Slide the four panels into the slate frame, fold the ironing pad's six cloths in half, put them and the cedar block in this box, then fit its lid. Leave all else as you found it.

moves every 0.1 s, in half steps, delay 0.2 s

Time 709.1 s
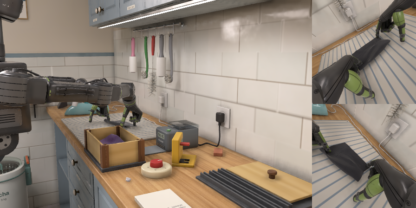C510 R462592634473596504553511584065t515495625i515605623m506544575r490540566l479539559e444538536 L421592658500596473411488456062t515506624i515401626m506456574r490460566l478461559e323537650

R503502483i500494502 L506502485
R506502477i499493502 L509502478i500500499
R509500470i499492502 L510500472i501498498
R513502468i498492502 L511500468i502497498
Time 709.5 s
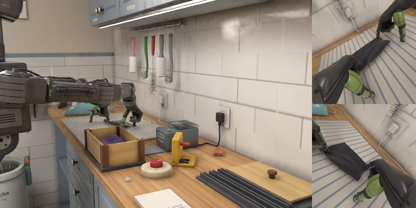C510 R462592631473596504552511584064t515495625i516603625m506544575r490540566l479539559e447538534 L422592656500596473411488455060t515506624i514405627m506456574r490460566l478461559e324537650

R513502470 L513500470i502496497
R513502470i498495501 L514500471i501496498
R513502470 L512500474
R511502470 L512498474i501498500
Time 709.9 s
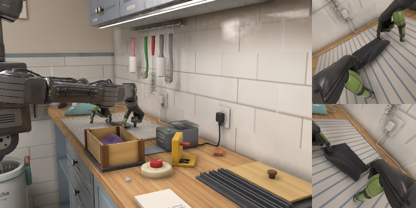C510 R465592626473596504552511584062t515494625i516598626m506544575r490540566l479539559e452538528 L425592651500596473411487455063t515506624i515400623m506456574r490460566l478461559e326538650

R511502470i498497500 L512500472i501500501
R513502470 L512500474i501501502
R513502470i498498500 L512500474
R512502472i498499500 L512500474i501502501
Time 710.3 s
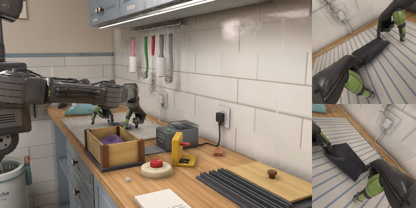C510 R467592621473596504552511584061t515494625i515597626m506544575r490540566l479539559e456538523 L427592646500596473411487455064t515506624i515398624m506456574r490460566l478461559e328538650

R512502472498502500500 L512502474i501503501
R513502470i499499500 L512500472i501503501
R514502471i499499500 L510500472i501503501
R510502476 L508502476i501503501
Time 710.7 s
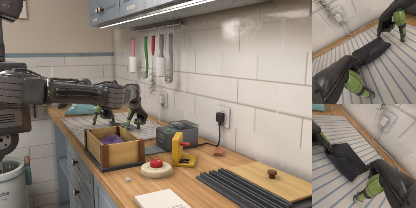C510 R470592616473596504553511584062t515494625i514598626m506544575r490540566l479539559e459538518 L429592642500596473411488455063t515506624i515399625m506456574r490460566l478461559e331539650

R507502481i499499500 L505502483i501503501
Ri499499500
Li501503501
hold
